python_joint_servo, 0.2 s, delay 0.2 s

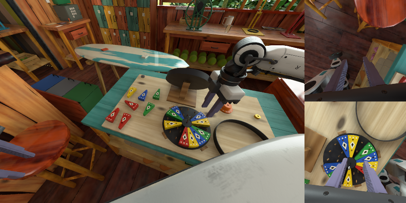R joints 99 84 -94 129 -86 93 150, 328 -351 183, 0 0 -100, -96 27 0, 45. L joints 52 80 -44 128 91 -101 -52, 332 348 182, -1 0 -100, 99 -13 -1, 45. Torso joints 392. Base. Head -18 49. Camera 144 -24 558, 63 -21 -75, -31 -95 0
right.servo_j([1.728, 1.470, -1.640, 2.247, -1.502, 1.625, 2.627])
right.gripper.move(0.045)
left.servo_j([0.904, 1.396, -0.761, 2.230, 1.585, -1.758, -0.909])
left.gripper.move(0.045)
torso.move(0.392)
base.move(0.000, 0.000, 0.000)
head.move(-0.319, 0.851)

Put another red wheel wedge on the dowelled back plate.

right.servo_j([1.728, 1.469, -1.640, 2.247, -1.502, 1.627, 2.628])
left.servo_j([0.903, 1.399, -0.761, 2.233, 1.585, -1.754, -0.909])
base.move(0.000, 0.000, -0.260)
